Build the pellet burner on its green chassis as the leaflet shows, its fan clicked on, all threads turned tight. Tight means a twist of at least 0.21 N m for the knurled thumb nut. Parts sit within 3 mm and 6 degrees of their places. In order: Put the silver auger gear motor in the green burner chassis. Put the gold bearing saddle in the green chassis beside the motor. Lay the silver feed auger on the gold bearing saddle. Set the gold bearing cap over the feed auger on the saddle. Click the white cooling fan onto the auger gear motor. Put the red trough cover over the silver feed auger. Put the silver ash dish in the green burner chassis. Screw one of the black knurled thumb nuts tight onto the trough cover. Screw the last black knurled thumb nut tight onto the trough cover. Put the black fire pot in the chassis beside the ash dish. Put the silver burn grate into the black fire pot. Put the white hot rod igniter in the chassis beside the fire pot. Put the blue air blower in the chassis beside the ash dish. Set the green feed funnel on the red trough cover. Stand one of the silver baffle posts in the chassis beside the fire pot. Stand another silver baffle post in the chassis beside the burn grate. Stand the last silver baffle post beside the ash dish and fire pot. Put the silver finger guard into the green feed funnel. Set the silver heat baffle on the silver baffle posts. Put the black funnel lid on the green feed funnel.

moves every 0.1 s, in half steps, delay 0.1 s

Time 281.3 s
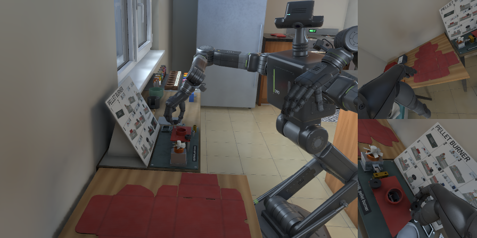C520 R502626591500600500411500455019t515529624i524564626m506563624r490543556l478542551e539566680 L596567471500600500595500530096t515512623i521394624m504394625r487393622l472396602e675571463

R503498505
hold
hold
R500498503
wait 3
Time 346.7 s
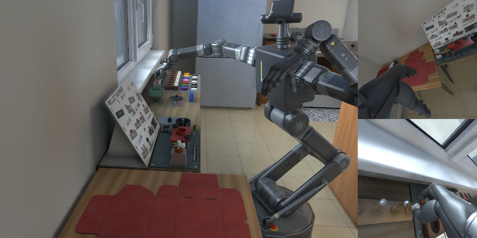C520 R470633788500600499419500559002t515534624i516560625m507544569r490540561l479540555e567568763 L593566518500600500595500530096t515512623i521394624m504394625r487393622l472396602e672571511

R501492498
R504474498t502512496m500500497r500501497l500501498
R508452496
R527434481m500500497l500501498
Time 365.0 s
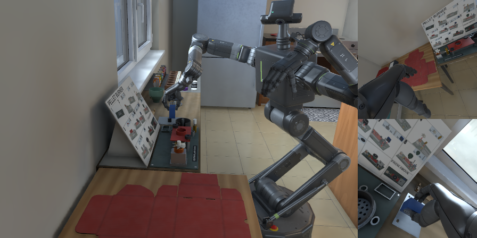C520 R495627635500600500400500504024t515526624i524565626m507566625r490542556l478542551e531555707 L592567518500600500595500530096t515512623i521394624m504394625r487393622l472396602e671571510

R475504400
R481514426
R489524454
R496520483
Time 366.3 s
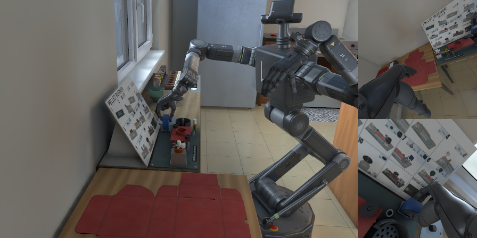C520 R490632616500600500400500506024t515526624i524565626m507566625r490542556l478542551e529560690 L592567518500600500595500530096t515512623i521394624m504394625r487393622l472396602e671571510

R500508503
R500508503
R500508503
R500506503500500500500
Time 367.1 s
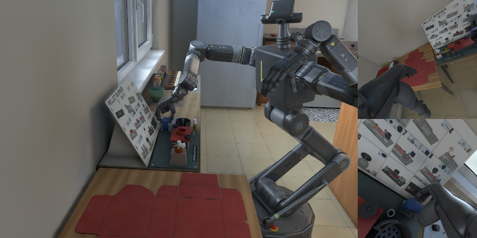C520 R490636616500600499400500507024t515526624i524565626m507566625r490542556l478542551e529562689 L592567518500600500595500530096t515512623i521394624m504394625r487393622l472396602e671571510

R500508503
R500506503
hold
hold
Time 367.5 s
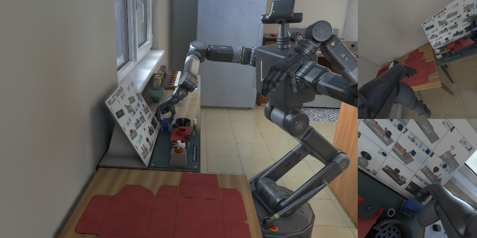C520 R490636616499600499400499507024t515526624i524565626m507565625r490542556l478542551e529563689 L593567518500600500595500530096t515512623i521394624m504394625r487393622l472396602e671571510

Rt503519495i499490497m499492497r500501500
R500504503t501507499i500497499m500497499
Rt500499500i500501500m500501500r500499500
R500500503t500499500i500501500r500499500
R502484501t500499500i500502500m500502500
R500460506t500499500i500503500m500503500
R497430519500496500500t500495500i499507500m500506500r500500501l500499501
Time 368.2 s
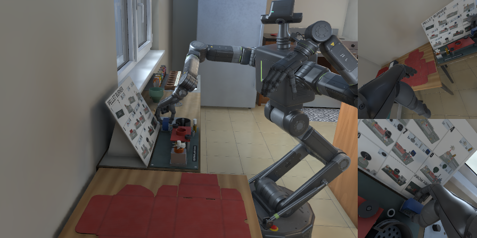C520 R490634616500600499400500507030t515523624i524568626m507568625r490541556l478542551e529561690 L592567518500600500595500530096t515512623i521394624m504394625r487393622l472396602e671571510

R493414542500492500500t500490500i499512500m500511500r500499502l500498504e505448549
R488422579500488500500t500486500i500515500m500515501r500499506l500499503
R481446612500482500500t500484500i500516500m500517501r500499504l501498503
R475472634500478500500t500483500i500517500m500517500r500500503l501499504
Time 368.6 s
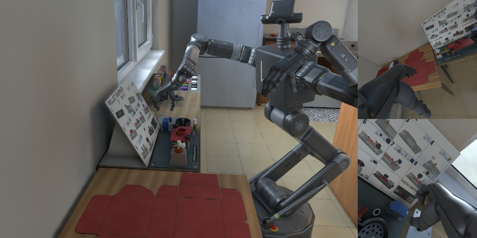C520 R488621626499600499400499501056t514511624i524582626m507582625r490540561l478540555e530554699 L593567518500600500595500530096t515512623i521394624m504394625r487393622l472396602e671571510

R474488641500476500500t501483500i500517500m500517500r500500502e537498639
R475496644501474498500t501486499m500514500r500500502l500501503e548502635
R476498640501472498500i500508499r500500502l500500502e556512626
R476500640500470500500t500497499r500500502e560520614
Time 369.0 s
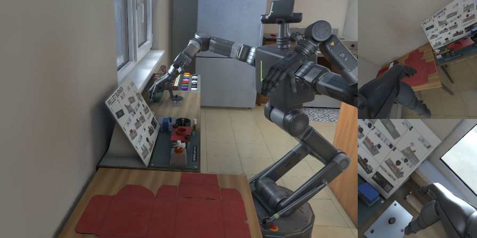C520 R482618657500600499402500482096t515490624i524603625m507604626r490540564l478539559e540554733 L592567518500600500595500530096t515512623i521394624m504394625r487393622l472396602e671571510

R476498640500470500500r500500502e567522607
R473498643500470500500e568522592 Le500500500
R473500643500470500500e564526579
R473498643502470501500e559522563 Le503496500
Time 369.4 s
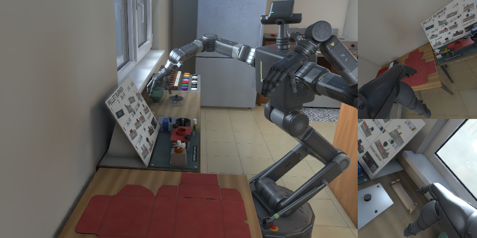C520 R477618684500600499407500463096t515489623i524603625m507604626r490540566l478539560e553558751 L593566518500600500595500530096t515512623i521394624m504394625r487393622l472396602e671571510

R476502642502470501500e549524550
R473494640502472501500e544518538
R474500638503474500500e527518523
R475500631502478501500e517514514
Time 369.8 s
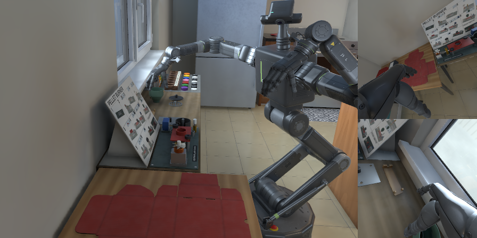C520 R472618712500600500416500446096t515489623i524603625m507604626r490540566l478539560e561563759 L593566518500600500595500530096t515512623i521394624m504394625r487393622l472396602e671571510

R480508619500480500500
R484518589500486500500
R490526558502490501500
R495522525
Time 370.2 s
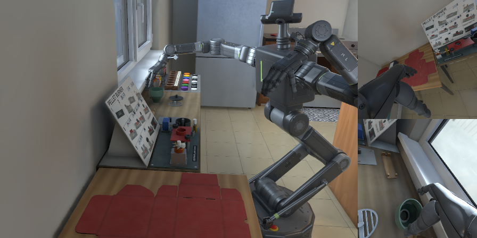C520 R469622731500600499422500438096t515489623i524603625m507604626r490540566l478539560e562565760 L593567518500600500595500530096t515512623i521394624m504394625r487393622l472396602e671571510

R498508509
hold
hold
hold
hold
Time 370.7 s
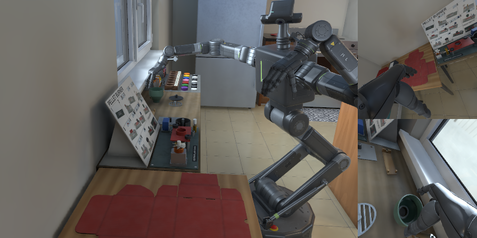C520 R468623732499600500422500437096t515489623i524603625m507604626r490540566l478539560e562566760 L593567518500600500595500530096t515512623i521394624m504394625r487393622l472396602e671571510

hold
R503498500
hold
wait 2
R498514499
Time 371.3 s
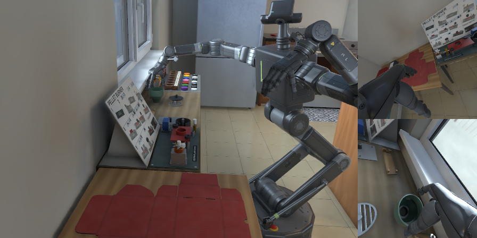C520 R469623732499600500422500437096t515489623i524603625m507604626r490540566l478539560e562566760 L593567518500600500595500530096t515512623i521394624m504394625r487393622l472396602e671571510

R498530499
R498540499500500497500
R498536499
R501524498500500500500
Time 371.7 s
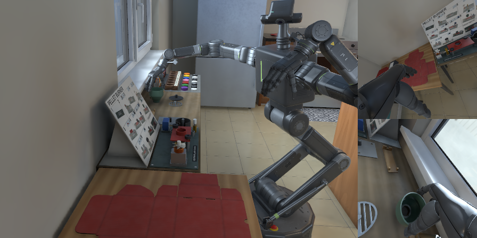C520 R468630732501600500422500437096t515489623i524603625m507604626r490540566l478539560e560568759 L592567518500600500595500530096t515512623i521394624m504394625r487393622l472396602e671571510

hold
hold
hold
hold
R500500500t500509502i500501500m500496500
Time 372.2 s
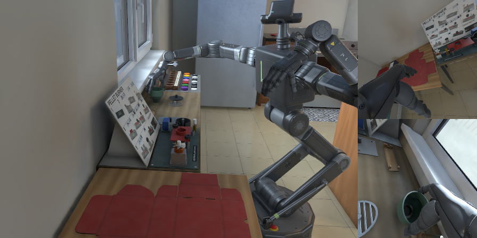C520 R468631732500600500422500437096t515489623i524604625m507604626r490540566l478539560e561568759 L593567518500600500595500530096t515512623i521394624m504394625r487393622l472396602e671571510

R500502500t500509502
Rt500504501m500496500
R500500500t499500500m500496499
Rt500499500m500496500
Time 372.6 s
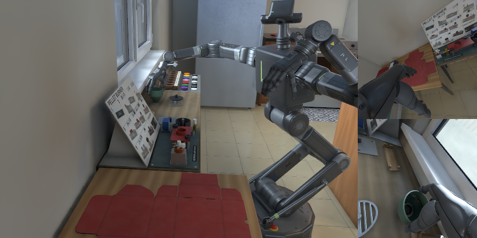C520 R468631732500600500422500437093t515493624i524605624m507599625r490540566l478539560e561568759 L593567518500600500595500530096t515512623i521394624m504394625r487393622l472396602e671571510

Rm499500500
Rt500511502i500493502m500497500r500500499l501500499
Rt500522502i499488503m500492500r500500497l501500497
Rt501530502i499485504m500487500
Rt501527501m500486500r500500497l501500497
Ri499485503m500485500r500500497l501501497
hold
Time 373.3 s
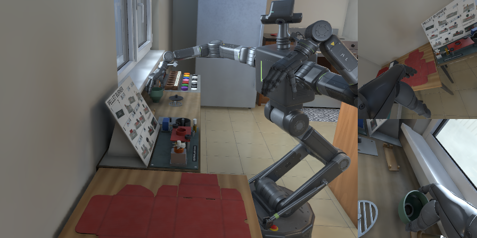C520 R468631732500600500422500437088t515497625i524603625m506598625r490540562l479539556e561568759 L593567518500600500595500530096t515512623i521394624m504394625r487393622l472396602e671571510

R500498500r500500497l500500498
R500494500t501527501i499488503l500500498
R501474498r500501497
R501448496
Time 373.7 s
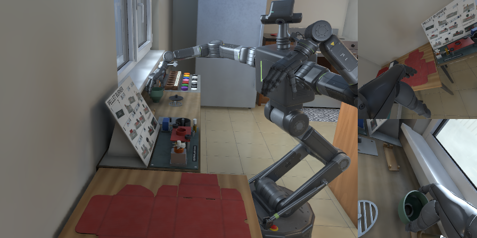C520 R469630732500600500422500437088t515497625i524603625m506597626r490540558l479540553e561568759 L592567518500600500595500530096t515512623i521394624m504394625r487393622l472396602e671571510

R503418484i498485503m500487499l500501499e509472505
R508400472
R513394451i499486503r499501499l500501499
R520406433
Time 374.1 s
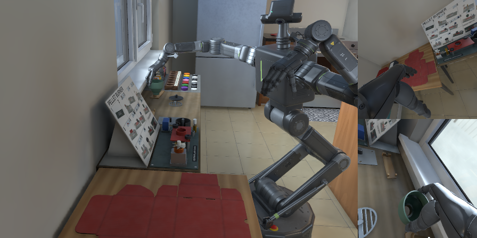C520 R469615729500600500422500437087t515497625i524601626m506597626r490541557l479540552e562564760 L592566518500600500595500530096t515512623i521394624m504394625r487393622l472396602e671571510

R524422413500498500500
R526440401t500527501r500502499l500501499
R528456390
R531468387e481476482 Le498500499
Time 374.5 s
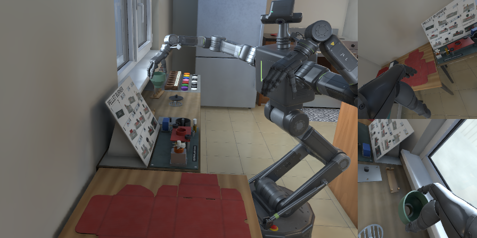C520 R474601711500600500422500437087t515497625i524602626m506597626r490542556l478542551e562560760 L593567518500600500595500530096t515512623i521394624m504394625r487393622l472396602e672571510

R531480387498498499500e477476478
R530488384e472474471
R532494383
R532496383500498500500
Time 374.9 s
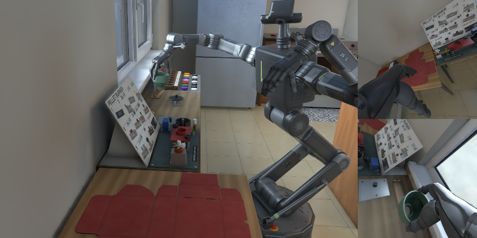C520 R480598686500600500423500436087t515497625i524602626m506597626r490543556l478542551e556555754 L593567518500600500595500530096t515512623i521394624m504394625r487393622l472396602e671571510

R532498383
R530498384t501527501i498487503e459472447
R532498385e460470442
R531496387499498502500e459474437
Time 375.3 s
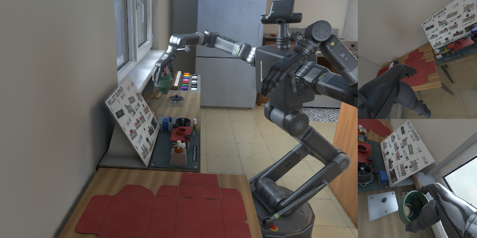C520 R485598665500600500424500436088t515497625i524602625m506597626r490543556l478542551e550551747 L592567518500600500595500530096t515512623i521394624m504394625r487393622l472396602e671571510

R532498385e460476432
R532496385e461472422
R533496384
R532498385498498499500
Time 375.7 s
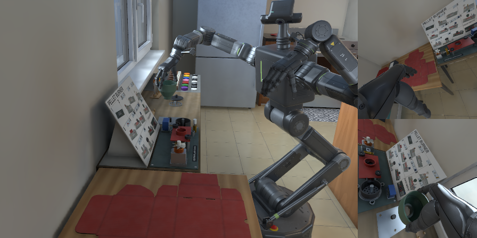C520 R492598642500600500424500435088t515497625i524602625m506597625r490543556l478542551e542546733 L592567518500600500595500530096t515512623i521394624m504394625r487393622l472396602e671571510

R531498387
R531498387e475482403
R532498385e480480394
R531496387499498502500e487482395
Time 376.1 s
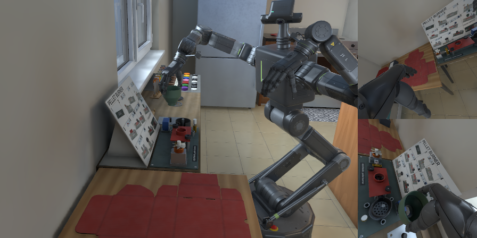C520 R498598616501600500425500434088t515497625i524602625m506597625r490543556l478542551e535541710 L592567518500600500595500530096t515512623i521394624m504394625r487393622l472396602e671571510

R533496387
R533498387
R532498388
R531504390e509504384
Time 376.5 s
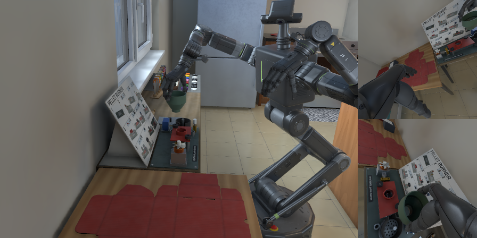C520 R504598593500600500425500433088t515497625i524602625m506597625r490543556l478542551e534541688 L592567518500600500595500530096t515512623i521394624m504394625r487393622l472396602e671571510

R529522398e513510393
R524540413
R515550445
R508546475499498502500
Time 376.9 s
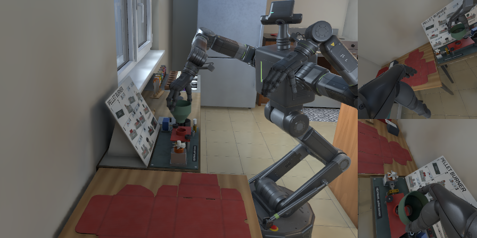C520 R509605575500600500425500433088t515497625i524602625m506597625r490543556l478542551e536545671 L592567518500600500595500530096t515512623i521394624m504394625r487393622l472396602e671571510

R503528497
R503510503
hold
Rt502528501i498487503m501487500
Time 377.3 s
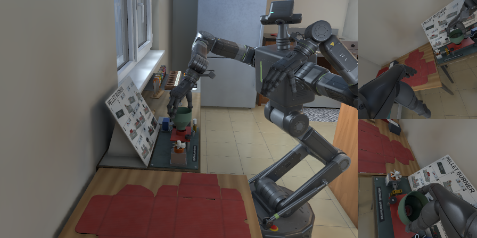C520 R509610575500600499426500433088t515497625i524602625m506597625r490543556l478542551e535547670 L592567518500600500595500530096t515512623i521394624m504394625r487393622l472396602e671571510

R500496503
hold
hold
R500494506
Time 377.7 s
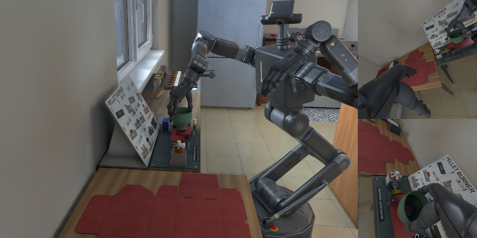C520 R509610575500600499426500433088t515497625i524603625m506597626r490543556l478542551e535547670 L592567518500600500595500530096t515512623i521394624m504394625r487393622l472396602e671571510

R500494506
R500494506
hold
hold
hold
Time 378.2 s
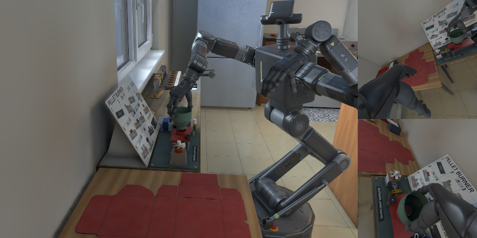C520 R509609575500600499426500433088t515497625i524603625m506597626r490543556l478542551e535547670 L592567518500600500595500530096t515512623i521394624m504394625r487393622l472396602e671571510

R503498503
R504500501
R506504500500502503500
R506506500
R504506501
R502506504
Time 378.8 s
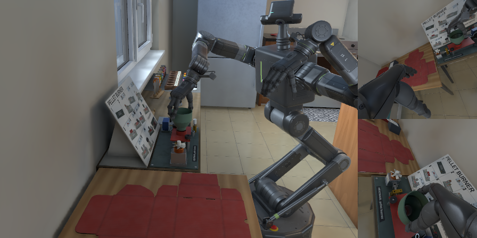C520 R510611575499600500425499433088t515497625i524603625m506597626r490543556l478542551e535547670 L592567518500600500595500530096t515512623i521394624m504394625r487393622l472396602e671571510

R500508503
R500508503
R500508503
R500506503
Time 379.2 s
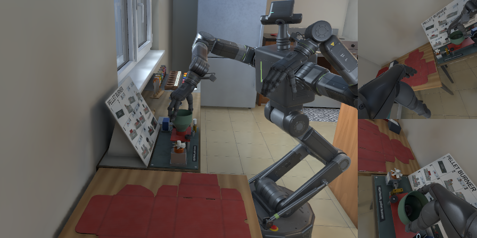C520 R510612575499600500425499433088t515497625i524603625m506596626r490543556l478542551e535548669 L592567518500600500595500530096t515512623i521394624m504394625r487393622l472396602e671571510

R502508504
R503508503
R502506501t500528501i498487503
R502506501
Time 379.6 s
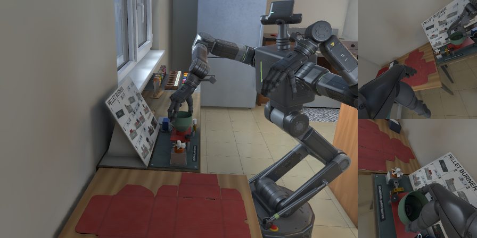C520 R510615575499600500425499433088t515497625i524603625m506596626r490543556l478542551e535549669 L592567518500600500595500530096t515512623i521394624m504394625r487393622l472396602e671571510

R500504503
hold
R500496503
hold
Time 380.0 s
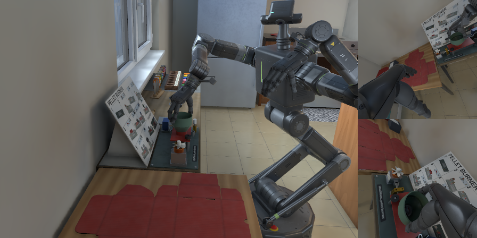C520 R510615575499600499425499433088t515496625i523603625m506596626r490543556l478542551e535550669 L593567518500600500595500530096t515512623i521394624m504394625r487393622l472396602e671571510

hold
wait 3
R503500503t500519502i499492502m501492500
Rt500504501i500498501m500498500
Rt500499500i500501500m500501500
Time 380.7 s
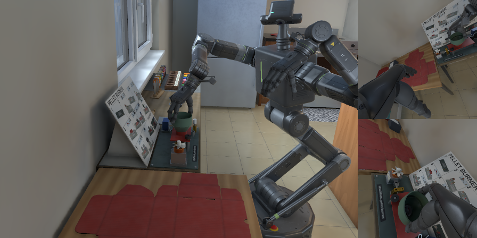C520 R510615575499600499425499433091t514494624i524603625m506597626r490543556l478542551e535550669 L592567518500600500595500530096t515512623i521394624m504394625r487393622l472396602e671571510

R500496503t500499500m500502500
R500486503m500502500
R500476503t501499500m500502500
R500462503t501498500i500501500m500503500
R500456503t500498500
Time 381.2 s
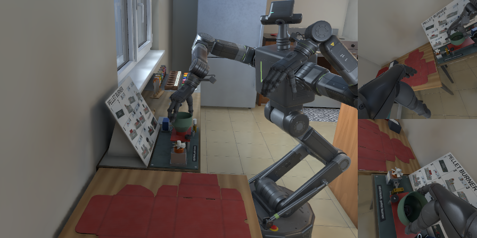C520 R509613575499600500425499433094t515492624i523604625m506600626r490543556l478542551e535548670 L592567518500600500595500530096t515512623i521394624m504394625r487393622l472396602e671571510

R502466501t500498500m500504500r500498504l500498504
Rt500498500m500504500r500499504l500499503
Rr500498507l501498506
Rr500499504l501500503
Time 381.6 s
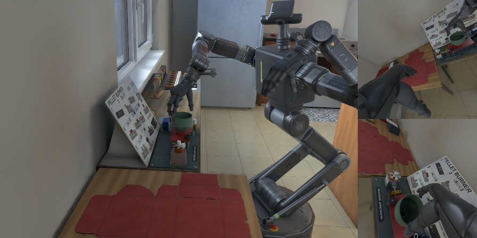C520 R510608575499600500425499433096t515490624i523604625m506604626r490542559l478540553e535547670 L593567518500600500595500530096t515512623i521394624m504394625r487393622l472396602e671571510

Rr500500503l500500503
Rm500500499r500500502l500500502
Rr500500502
R503498503r500500502
Rr500500502l501500501
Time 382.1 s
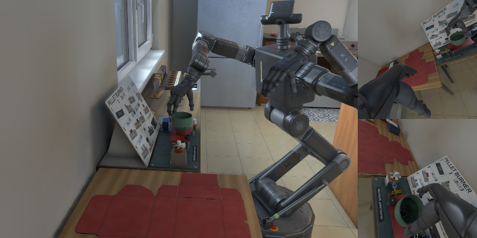C520 R510608575499600500425499433096t515489623i523604625m506605625r490541565l478540558e535547670 L592567518500600500595500530096t515512623i521394624m504394625r487393622l472396602e671571510

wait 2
Rm500499500
Rt500499500i497502499m499485500
Ri494502499m498454485
Ri493502499m499447465
